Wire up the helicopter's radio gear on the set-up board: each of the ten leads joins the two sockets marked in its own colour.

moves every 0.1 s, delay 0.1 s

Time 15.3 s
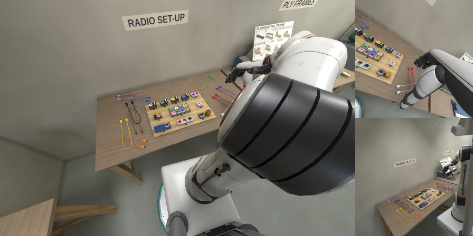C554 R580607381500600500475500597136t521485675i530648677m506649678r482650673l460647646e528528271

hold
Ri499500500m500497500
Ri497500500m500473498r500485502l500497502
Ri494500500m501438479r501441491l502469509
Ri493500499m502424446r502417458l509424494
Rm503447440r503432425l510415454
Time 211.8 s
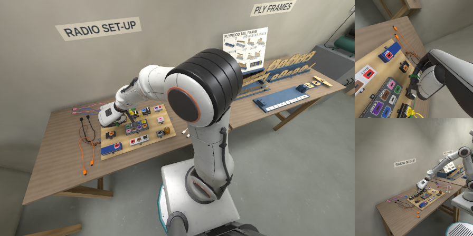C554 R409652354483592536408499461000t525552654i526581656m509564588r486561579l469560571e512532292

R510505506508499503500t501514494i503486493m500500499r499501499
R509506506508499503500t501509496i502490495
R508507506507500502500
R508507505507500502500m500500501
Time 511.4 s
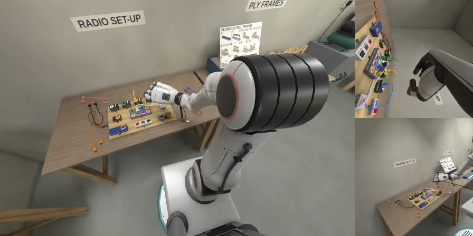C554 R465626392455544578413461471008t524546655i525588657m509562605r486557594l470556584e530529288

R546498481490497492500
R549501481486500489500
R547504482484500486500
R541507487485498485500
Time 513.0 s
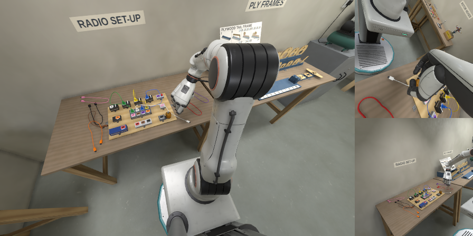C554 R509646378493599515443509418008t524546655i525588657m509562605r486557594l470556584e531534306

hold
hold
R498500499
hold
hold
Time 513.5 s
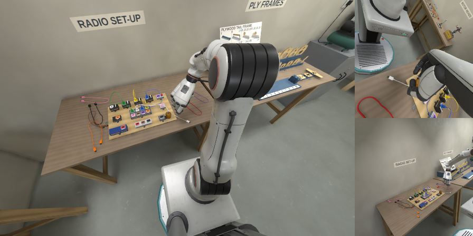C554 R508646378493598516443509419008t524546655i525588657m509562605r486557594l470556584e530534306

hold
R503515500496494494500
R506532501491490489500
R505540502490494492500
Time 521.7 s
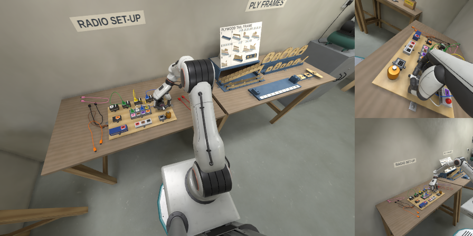C554 R473672400508598479406500465000t525551654i526580656m509564589r486561580l469559572e517560341

R500505502
R500505503
R500504502
R500504501
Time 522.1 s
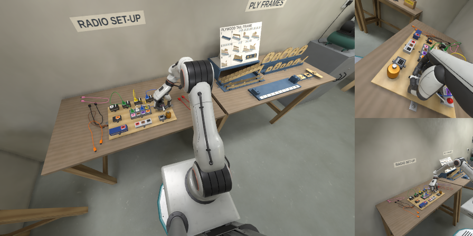C554 R473674400508598479406500465000t525551655i526580655m509564589r486561580l469559572e517561343

R500504501
R500505501
hold
hold
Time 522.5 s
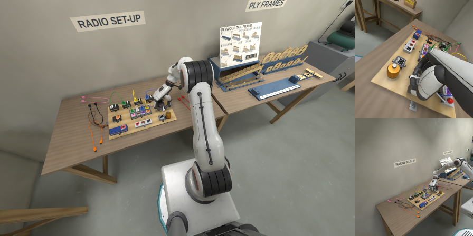C554 R473674401508598480406500465000t526551654i526580655m509564589r486561580l469559572e517561343

R500503500t499504499i501496499
R500502500t499501500i500498500
Rt500499500i500501500
R500503501
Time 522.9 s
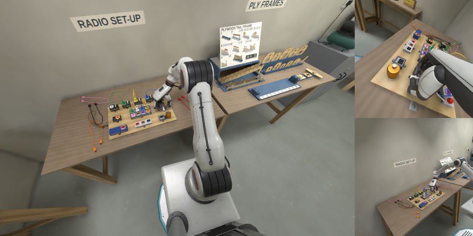C554 R473674400508598480406500465001t526550654i526581655m509564589r486561580l469559572e517561342

R500504501
R500503501
hold
hold
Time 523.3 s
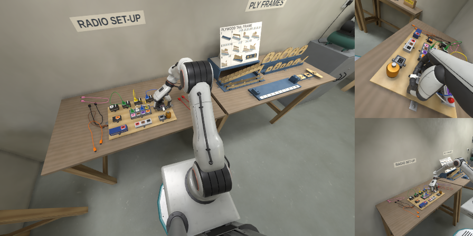C554 R473676401508598480406500465003t527549654i526582655m509564589r486561580l469559572e517562343

Rt498504499i500499500m500498516r500496514l501497512
Rt499513495i502491496m500498513r500497511l501497509
Rt500521490i503483491m500499505r500499504l501499503
Rt501523488i504481489m500500496r500500496
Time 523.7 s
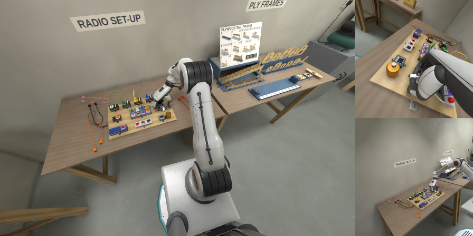C554 R473676401508598480406500465000t527551654i527581655m509562600r486557590l470556582e517562343

Rt501522489m500500496r500501496l501501497
R500497499i504481490m500500496r500501496l501501497
R500495498m500500496r500501496l501501497
R501488497m500500496r500501496l500501497
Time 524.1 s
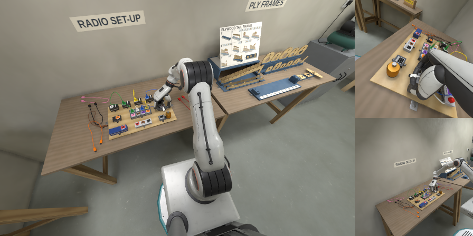C554 R473675400507598480406500465000t527552654i526581655m509562595r486558585l470557577e517561342

R501481496t501522489i504480489m500501496r500501496l500501497
R496474498
R490470501m500502498r499502498l500501498
R485459505502500501500
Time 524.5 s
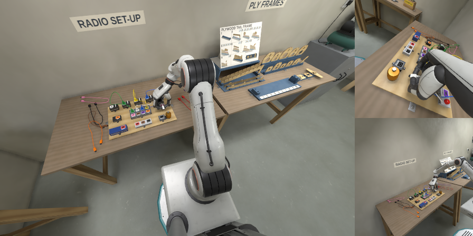C554 R473668400507598480406500465000t526553654i526581655m509563590r486559581l469559573e517558340

R482450507504500501500
R480445507506500502500
R476447506508501503500
R471451506509501503500
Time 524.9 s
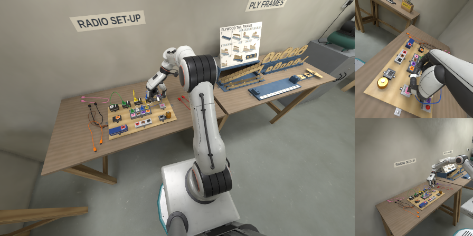C554 R465648403506599486406500465000t525553654i527581655m509564589r485561580l469559572e516552334

R466454506510500503500
R459461505511500503500
R455467503512500504500
R450472502513500504500
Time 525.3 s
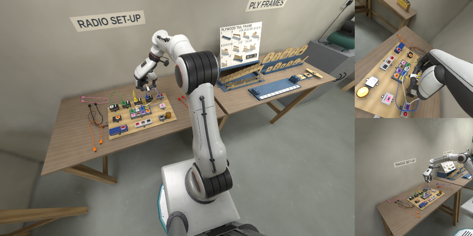C554 R449628406502600501406502466000t525553654i527581655m509564589r485561580l469559572e513547326

R448478502513500504500
R446484500513500505500
R445491498514500505500
R444499495514500505500
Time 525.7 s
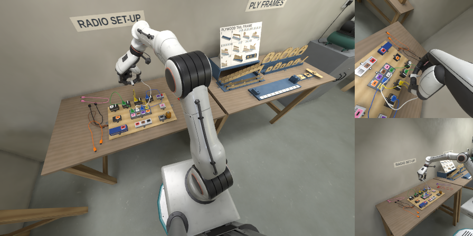C554 R426619408496598519406503466000t525553654i527581655m509564589r485561580l469559572e507545321

R445506493513500505500
R447514491513500505500
R449521490513500505500
R454530491512500505500
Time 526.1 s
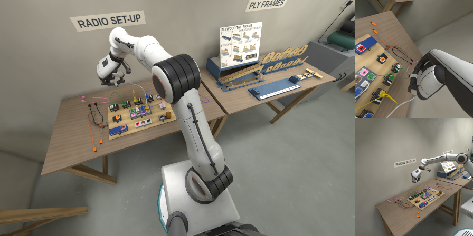C554 R401621406491593537405504468000t525553654i527581655m509564589r485561580l469559572e499546317

R459539493511500504500
R469547496510500504500
R477552497509500504500
R486553499506500502500
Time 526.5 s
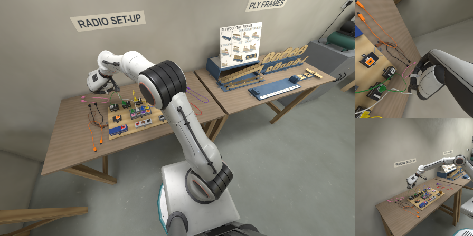C554 R381639405487584552405504469000t525553654i527581655m509564589r485561580l469559572e489551317

R491549500504499501500
R494539501
R497527500
R499513499500500501500
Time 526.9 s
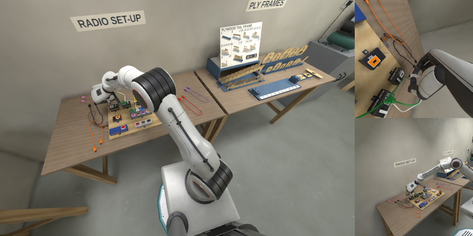C554 R376657405486582556405505469000t525553654i527581655m509564589r485561580l469559572e484557319

R501504499
hold
hold
hold
